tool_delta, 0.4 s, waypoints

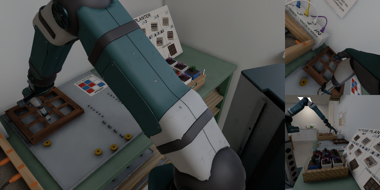R -389 581 601, 0 100 0, -77 0 64, 96, tips 15 -12 123, 21 106 124, 4 106 125. Base. Camera 730, -1 65 76, 100 1 0

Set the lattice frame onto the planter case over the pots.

R449608574496499506500t500500500i500500500m500500500 B500500500
